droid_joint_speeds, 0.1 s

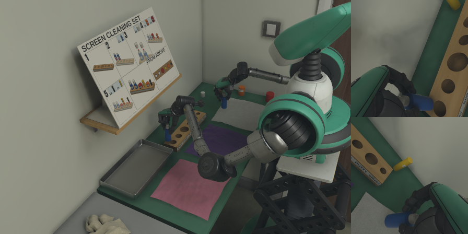R joints 13 48 -14 126 21 -87 28, 456 -300 114, -1 -26 -96, 100 -1 -1, 21, tips 16 28 124, 24 62 125, 6 66 125, -10 43 56, -22 42 51. L joints 49 16 -47 89 20 -75 11, 588 39 98, 13 22 -97, -86 50 0, 22, tips 15 -27 124, 24 -64 125, 6 -66 125, -10 -43 56, -22 -41 51. Torso joints 282. Base. Camera -90 1070 1029, 43 -70 -57, -87 -49 -5

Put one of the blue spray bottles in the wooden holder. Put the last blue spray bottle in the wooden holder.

[0.41, -0.33, -0.37, -0.21, -0.20, -0.20, 0.03, 0.94, 0.000, 0.000, 0.000, 0.000, 0.000, 0.000, 0.000, 0.000, 0.000, 0.000, 0.000, 0.000, 0.000, 0.000, 0.000, -0.08, 0.06, -0.01, 0.18, -0.03, -0.07, 0.06, 0.92, 0.000, 0.000, 0.000, 0.000, 0.000, 0.000, 0.000, 0.000, 0.000, 0.000, 0.000, 0.000, 0.000, 0.000, 0.000, 0.000, 0.000, 0.000, 0.00]
